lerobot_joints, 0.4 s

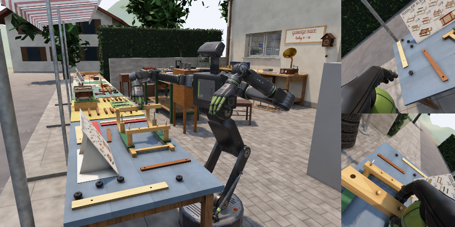R joints 104 59 -100 94 122 -62 -43, 493 -223 235, 2 2 -100, 32 95 3, 26, tips 15 26 124, 23 67 125, 6 67 125, -10 43 56, -22 41 51. L joints 17 83 17 122 86 -89 26, 383 384 311, 0 -1 -100, -100 9 0, 96, tips 15 12 123, 21 -106 124, 4 -106 125, -13 -107 122, -28 -104 102. Torso joints 454. Base. Camera 1252 1145 592, -58 -78 -25, -80 60 0
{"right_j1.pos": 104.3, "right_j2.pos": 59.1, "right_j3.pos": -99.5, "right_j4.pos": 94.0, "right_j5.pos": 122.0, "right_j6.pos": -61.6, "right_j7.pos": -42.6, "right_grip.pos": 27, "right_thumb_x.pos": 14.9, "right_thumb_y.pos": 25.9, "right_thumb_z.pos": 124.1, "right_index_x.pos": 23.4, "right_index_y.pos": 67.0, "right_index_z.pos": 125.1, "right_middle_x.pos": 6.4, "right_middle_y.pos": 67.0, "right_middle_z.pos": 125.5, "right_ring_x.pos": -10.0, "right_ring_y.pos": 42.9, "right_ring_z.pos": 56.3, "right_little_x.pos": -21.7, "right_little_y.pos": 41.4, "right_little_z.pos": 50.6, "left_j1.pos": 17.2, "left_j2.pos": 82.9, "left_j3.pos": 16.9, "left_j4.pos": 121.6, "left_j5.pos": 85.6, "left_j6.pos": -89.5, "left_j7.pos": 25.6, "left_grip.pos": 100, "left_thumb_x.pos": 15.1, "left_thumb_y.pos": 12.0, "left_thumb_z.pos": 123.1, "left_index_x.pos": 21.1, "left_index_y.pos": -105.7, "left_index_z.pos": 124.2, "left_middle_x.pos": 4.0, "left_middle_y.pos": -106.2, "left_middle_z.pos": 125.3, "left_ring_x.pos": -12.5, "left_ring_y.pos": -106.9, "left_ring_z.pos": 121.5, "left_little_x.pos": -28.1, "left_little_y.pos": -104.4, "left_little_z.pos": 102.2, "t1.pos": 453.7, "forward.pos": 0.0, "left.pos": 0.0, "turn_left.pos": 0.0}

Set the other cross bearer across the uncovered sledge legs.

{"right_j1.pos": 101.3, "right_j2.pos": 68.1, "right_j3.pos": -96.7, "right_j4.pos": 91.7, "right_j5.pos": 124.9, "right_j6.pos": -69.9, "right_j7.pos": -55.8, "right_grip.pos": 12, "right_thumb_x.pos": 17.9, "right_thumb_y.pos": 53.4, "right_thumb_z.pos": 114.6, "right_index_x.pos": 21.7, "right_index_y.pos": 53.9, "right_index_z.pos": 121.1, "right_middle_x.pos": 5.2, "right_middle_y.pos": 52.9, "right_middle_z.pos": 119.2, "right_ring_x.pos": -10.3, "right_ring_y.pos": 42.3, "right_ring_z.pos": 56.2, "right_little_x.pos": -21.1, "right_little_y.pos": 40.6, "right_little_z.pos": 51.1, "left_j1.pos": 17.2, "left_j2.pos": 83.0, "left_j3.pos": 16.8, "left_j4.pos": 121.6, "left_j5.pos": 85.6, "left_j6.pos": -89.4, "left_j7.pos": 25.6, "left_grip.pos": 100, "left_thumb_x.pos": 15.0, "left_thumb_y.pos": 12.0, "left_thumb_z.pos": 123.1, "left_index_x.pos": 21.1, "left_index_y.pos": -105.6, "left_index_z.pos": 124.2, "left_middle_x.pos": 4.0, "left_middle_y.pos": -106.2, "left_middle_z.pos": 125.3, "left_ring_x.pos": -12.6, "left_ring_y.pos": -106.9, "left_ring_z.pos": 121.5, "left_little_x.pos": -28.2, "left_little_y.pos": -104.4, "left_little_z.pos": 102.2, "t1.pos": 453.7, "forward.pos": -0.1, "left.pos": -0.1, "turn_left.pos": 0.0}
